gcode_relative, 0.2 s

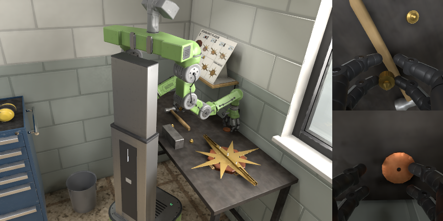R 504 -342 854, 0 0 -100, 47 88 0, 58, tips 19 -37 148, 18 37 148, -18 36 148, -18 -36 148. L 370 -3 931, 0 0 -100, -55 84 0, 14, tips 18 15 145, 18 -15 145, -18 -19 147, -18 17 147. Base. Camera -1111 -904 1864, 72 50 -48, 59 -81 5

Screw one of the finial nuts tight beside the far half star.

T1 G91 G1 X0.0 Y0.0 Z0.0 A0.0 B0.0 C0.0 S116.9
T1 M100 (thumb) 0.0 -24.3 -3.0
T1 M100 (index) 0.0 20.5 -3.0
T1 M100 (middle) 0.0 24.1 -2.4
T1 M100 (ring) 0.0 -22.9 -2.4
T2 G91 G1 X0.0 Y0.0 Z0.0 A0.0 B0.0 C0.0 S12.2
T2 M100 (index) 0.0 1.2 0.4
